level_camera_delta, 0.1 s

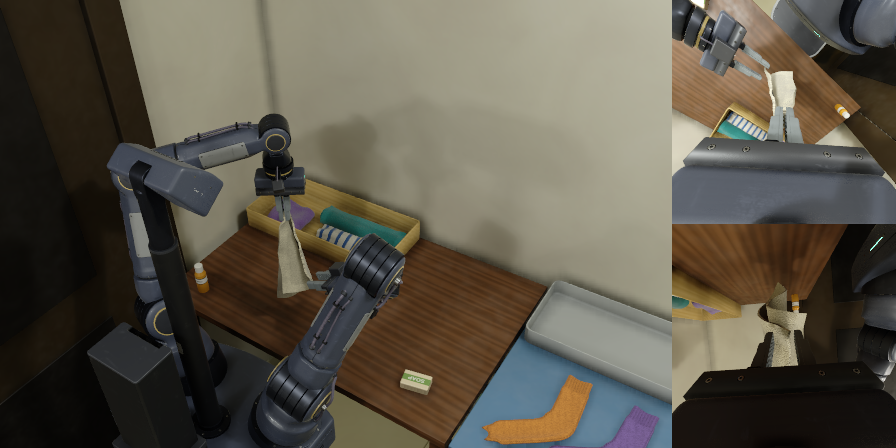R -109 1190 1264, -74 44 51, -57 0 -82, 28. L -173 1003 1296, 0 100 1, -100 0 2, 3. Base. Camera 1376, -3 63 78, 100 5 0

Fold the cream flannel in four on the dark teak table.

R491506506 L500500500500500500497 B500500500
